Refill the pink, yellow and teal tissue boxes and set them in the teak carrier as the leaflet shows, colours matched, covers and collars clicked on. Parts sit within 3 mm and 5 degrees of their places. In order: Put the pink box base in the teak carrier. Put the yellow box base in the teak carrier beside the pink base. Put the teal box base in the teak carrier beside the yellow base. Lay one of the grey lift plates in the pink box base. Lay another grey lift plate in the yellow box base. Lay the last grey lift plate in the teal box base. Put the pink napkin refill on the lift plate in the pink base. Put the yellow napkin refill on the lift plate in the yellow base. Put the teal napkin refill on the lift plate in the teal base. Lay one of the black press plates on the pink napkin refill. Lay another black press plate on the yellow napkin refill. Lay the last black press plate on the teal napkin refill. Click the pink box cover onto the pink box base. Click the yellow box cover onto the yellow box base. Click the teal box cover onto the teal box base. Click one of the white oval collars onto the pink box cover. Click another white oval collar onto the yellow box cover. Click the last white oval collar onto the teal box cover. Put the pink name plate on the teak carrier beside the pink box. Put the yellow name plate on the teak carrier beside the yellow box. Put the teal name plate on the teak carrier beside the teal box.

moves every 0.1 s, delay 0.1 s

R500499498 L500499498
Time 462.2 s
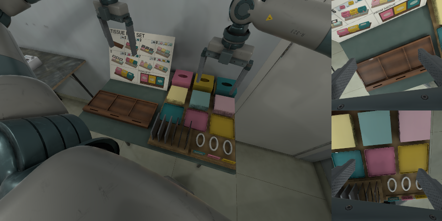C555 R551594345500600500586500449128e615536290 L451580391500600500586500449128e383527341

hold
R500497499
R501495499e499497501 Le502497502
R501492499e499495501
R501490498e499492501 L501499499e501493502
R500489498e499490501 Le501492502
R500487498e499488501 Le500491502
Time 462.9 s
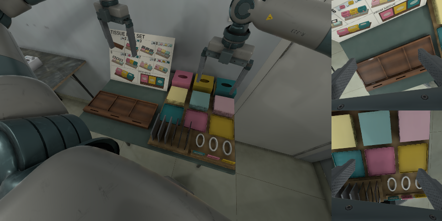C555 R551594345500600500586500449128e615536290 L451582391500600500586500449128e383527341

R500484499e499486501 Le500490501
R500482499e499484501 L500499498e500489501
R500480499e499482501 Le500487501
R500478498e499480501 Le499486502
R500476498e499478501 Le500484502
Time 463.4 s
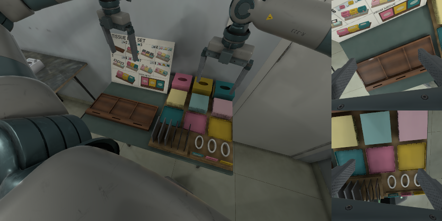C555 R551594345500600500586500449128e615536289 L451588391500600500586500449128e382529341

R501475498e499477501 Le500483502
R501473499e499476501 Le500482502
R501472499e499474501 Le500480502
R500470499e499473501 Le501479503
R500470498e499472501 Le501479503
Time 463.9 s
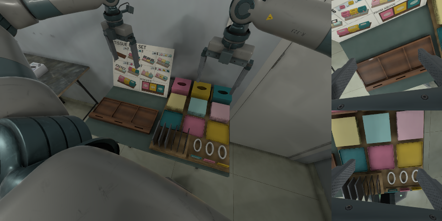C555 R551594345500600500586500449128e615536289 L451599391500600500586500449128e382533341

R500469498e499471501 Le501478503
R500469498e499471501 Le502477503
R500469498e498471501 Le502477503
R500468498e498472501 Le503479503
R501469498e498473501 Le503482504
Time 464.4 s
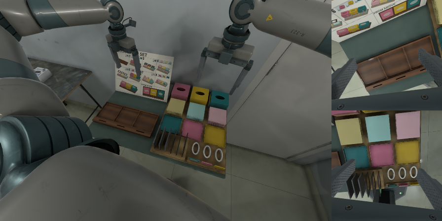C555 R551594345500600500586500449128e615536289 L451611391500600500586500449128e382536342

R501469499e498473501 Le503481504
R501470499e498473501 Le503480504
R500472498e498475501 Le504479504
R500475498e498478501 Le504481504
R500479498e499481502 Le504483504
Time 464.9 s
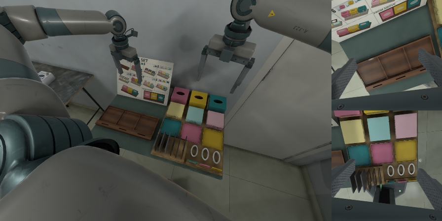C555 R551592345500600500586500449128e615535289 L451621391500600500586500449128e382538343

R500478498e499479502 Le505481505
R500476498e499477502 Le506479506
R500475498e499475501 Le506477506
R501475498e499476501 Le507478506
R501477498e499478501 Le506480506
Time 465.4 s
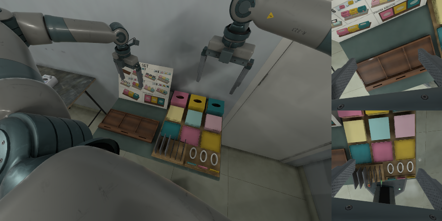C555 R551593345500600500586500449128e615536289 L451631391500600500586500449128e383541344

R501478498e499479501 Le506481506
R500480498e499481502 Le507484505
R500482498e498484501 Le505486506
R500485499e498487501 Le505488505
R500487499e498489501 L500497498e505490504
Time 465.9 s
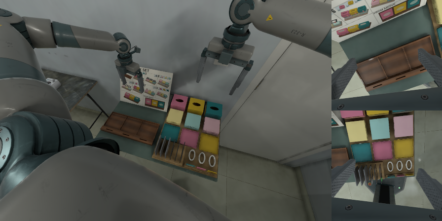C555 R551594345500600500586500449128e615536289 L451641391500600500586500449128e385542346

R501489498e498491501 Le504492504
R501491498
R501493498e499496501 Le504496503
hold
hold
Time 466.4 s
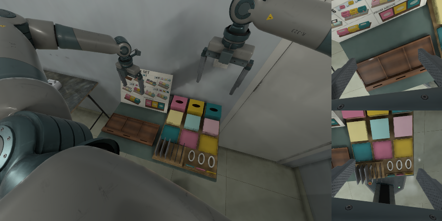C555 R551594345500600500586500449128e615536289 L451644391500600500586500449128e386543346

R500498498
hold
hold
B502497501
B507487503
B514473506
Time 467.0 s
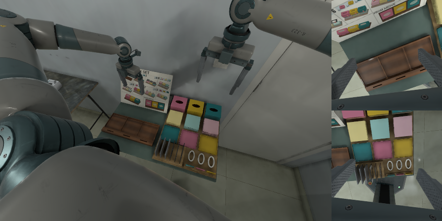C555 R551594345500600500586500449128e616536289 L451644391500600500586500449128e386543346

B521460509
B525451510
B528447511
B527448511
L496500499 B524454511
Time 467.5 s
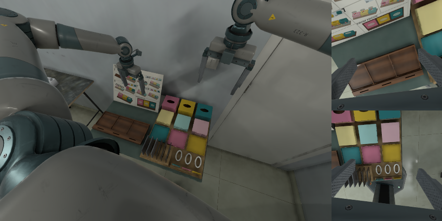C555 R552594345500600500586500449128e612536288 L451644391500600500586500449128e383543348

B518465508
B512478505
hold
hold
hold
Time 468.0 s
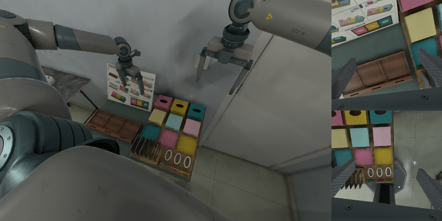C555 R550594345500600500586500449128e613536289 L450644390500600500586500449128e384543346

hold
hold
hold
hold
hold
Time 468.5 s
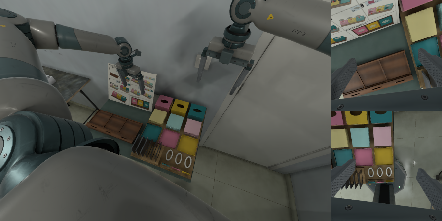C555 R552594345500600500586500449128e615536289 L451644391500600500586500449128e386543347

hold
R505497488 L505502493
R514495477 L513507486500499500460e505509505
R525493461 L527514474500498500460e511517510
R532491450 L536520465500497500469e514524512
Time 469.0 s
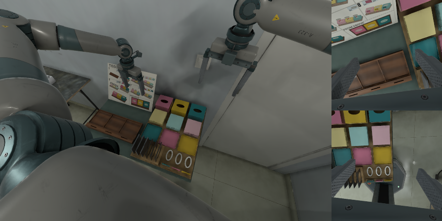C555 R554593341500600500586500449128e618536287 L454646388500600500586500449101e387543347

R536489443 L542525459500496500500e522521517
R537489441 L544527457500496500500
R536488440 L544527457500496500500
R535489440 L544528456500496499500
R536489440 L544529456500495499500
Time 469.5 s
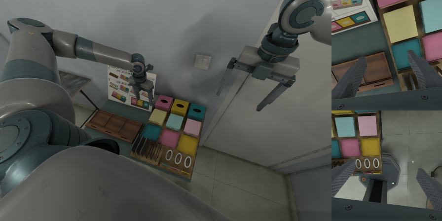C555 R566590322500600501586500449128e634534272 L468655375499600500588501453085e394551354

R536489440e536497447 L544528456500495499500
R537489440e534497444 L545528456500496499500
R537489440e532498441 L544528456500496499500
R537489440e529500439 L544528456500496499500
R536489440e526501436 L544529456500496500500e557527516
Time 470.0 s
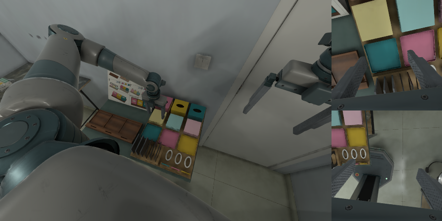C555 R580586299500600501586500449128e649533250 L486667358500600500591500459085e411559362

R536489440e524502433 L543530457500496500500e558530513
R536489440e521503430 L541533459500496500500e557532510
R536489440e517506428 L535537465
R536489440e513507425 L529539471500498499500
R535489440e509508422 L519536481
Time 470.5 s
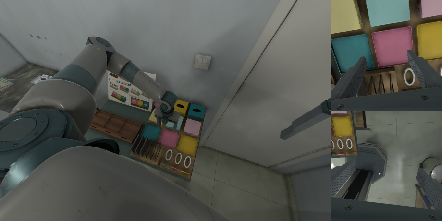C555 R597581273500600501586500449128e658533222 L504682341499600500593501464085e434571368

R534489442 L510529489500499499500
R529490450 L503518495
R522492461 L500509498
R513495476
R506497488
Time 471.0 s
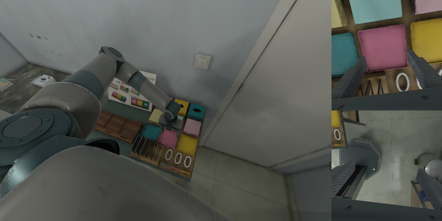C555 R609577253500600501586501449128e660537193 L508691337500600500594500465085e441580367

hold
hold
hold
hold
hold
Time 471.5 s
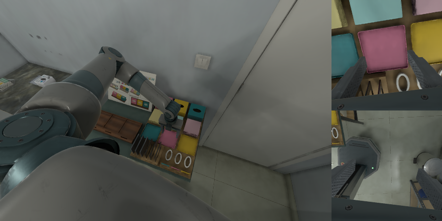C555 R610577251500600500586500449128e660538189 L508692337500600500594500465085e441580367

hold
R498498498 L499499499
L498499499
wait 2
L499499499
hold
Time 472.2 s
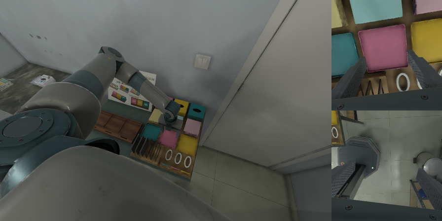C555 R610577251500600500586500449128e660538189 L507691337500600500594500466085e441580367

hold
L497513500
L495525500501499500500
L494535500
L496534500
L497530500e506517495
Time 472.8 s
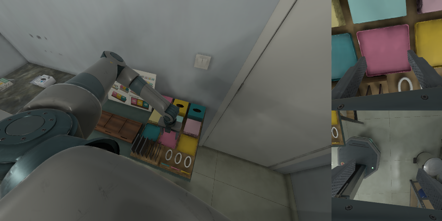C555 R610577251500600500586500449128e660538189 L507698337500600500594500466085e441584366

L498524500
L499518499
L499512499
L500507499
L500502500500500499511
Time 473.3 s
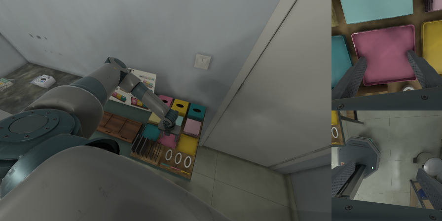C555 R610577251500600500586500449128e660538189 L506708337500600500594500466085e443590364

L499500500
hold
hold
hold
hold
L499490499500500500506
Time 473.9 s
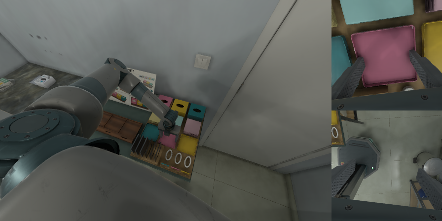C555 R610577251500600500586500449128e660538189 L506708337500600500594500466093e443590364

L498480500
L492467503
R498499499 L483461507e479471507
L465465513e463468504
L450474519e450469499
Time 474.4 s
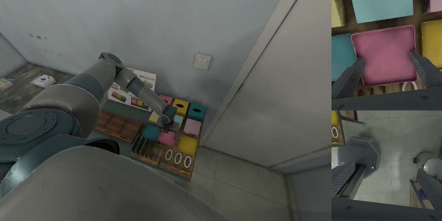C555 R610577251500600500586500449128e660538189 L503698339501600501594500466094e439585365

L438486523e440474493
L433494524e436480487
L431499523e430488479
L430500522
L429501522
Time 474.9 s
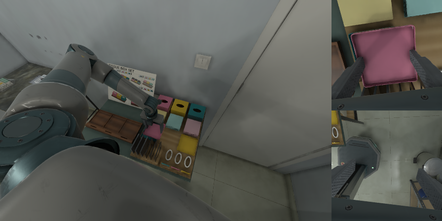C555 R610577251500600500586500449128e660538189 L482694347501600500594499466094e415575362

L429500521
L430500520e444488468
L430500519
L429500519
L428500519
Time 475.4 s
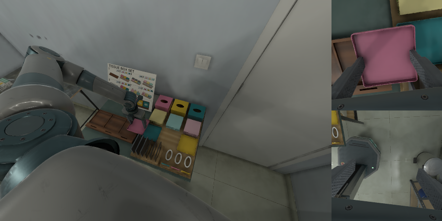C555 R610577251500600500586500449128e660538189 L451695356501600500594499466094e390570349

L429500519
L429500518
L430500518
L430500518
L430500518
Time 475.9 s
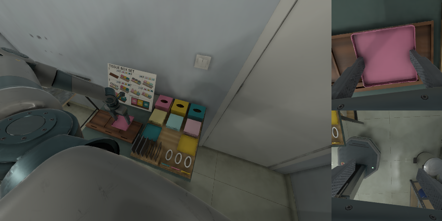C555 R610577251500600500586500449128e661538189 L422695364501600500594499466094e374564336

L429500518
L429500519
L429500519
L430502518
L434504517
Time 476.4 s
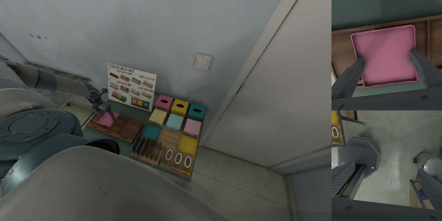C555 R610577251500600500586500449128e661538189 L393696372501600500594499466094e367561328

L448508514
L463510510501500501500
L481508505
L491504502
hold
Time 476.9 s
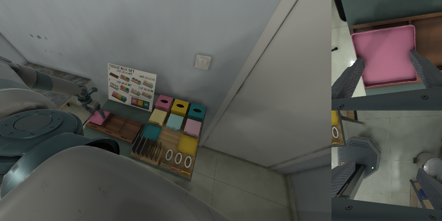C555 R610577251500600500586500449128e661538189 L376699377501600500594499466094e367562328

hold
hold
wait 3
L501499499
L502499499
hold
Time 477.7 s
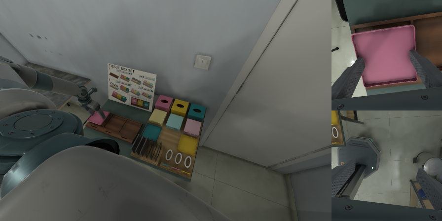C555 R610577251500600500586500449128e661538189 L376700377500600500594500466094e367563328

L502498498
hold
hold
hold
L500505501
L500512503
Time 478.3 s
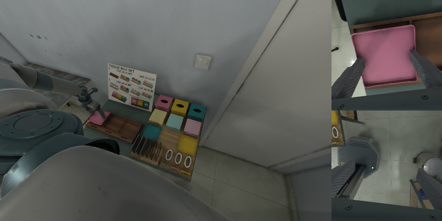C555 R610577251500600500586500449128e661538189 L376700377500600500594500466094e367563328

L500517503
L500517503
L499514501
L499511500
L500507499
